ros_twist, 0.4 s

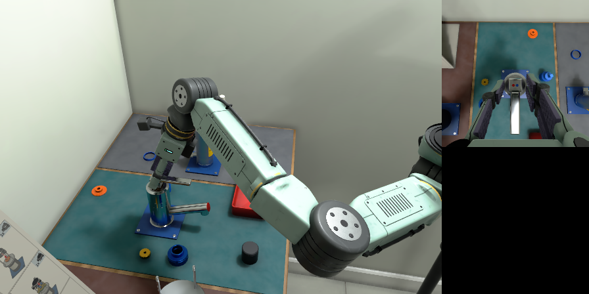R 821 171 983, 39 9 -91, 23 -97 0, 42. Camera 414 727 1583, 32 -73 -61, -92 -40 0

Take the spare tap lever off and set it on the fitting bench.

twist: {linear: {x: 0.001, y: 0.000, z: -0.001}, angular: {x: 0.00, y: 0.00, z: -0.01}}
gripper: {position: 0.001}
